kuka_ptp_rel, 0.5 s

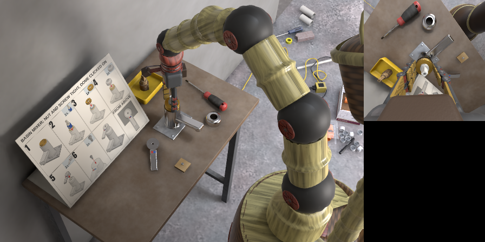R joints 38 19 33 87 0 41 113, 490 -354 131, 0 0 -100, -49 87 0, 49. Torso joints 267. Base. Camera 171 661 1493, 16 -56 -81, -96 -27 0

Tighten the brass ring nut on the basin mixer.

PTP_REL {A1 0.00, A2 -0.04, A3 0.02, A4 0.03, A5 0.04, A6 -0.05, A7 7.40}
GRIP(63.8)
